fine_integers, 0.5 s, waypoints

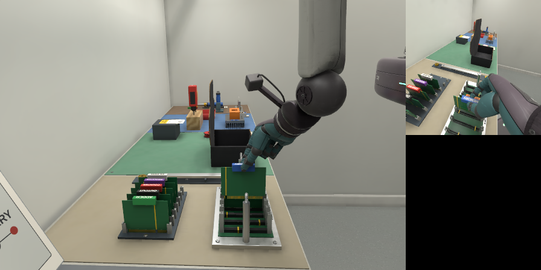R 430 38 146, 50 2 -86, 6 -100 1, 0, tips 15 36 124, 16 58 125, 7 45 63, -10 42 56, -22 42 51. Base. Camera 410 644 385, 18 -95 -27, -98 -17 -3
42951,3805,14622,-30291,-1006,-8163,11,1472,3632,12423,1604,5821,12525,679,4465,6276,-976,4207,5633,-2191,4152,5092,0,0,0

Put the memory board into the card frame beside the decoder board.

42878,3810,13657,-30330,-879,-8156,0,1579,4810,12063,1726,4776,12186,676,4471,6275,-985,4223,5616,-2159,4155,5086,-6,7,0
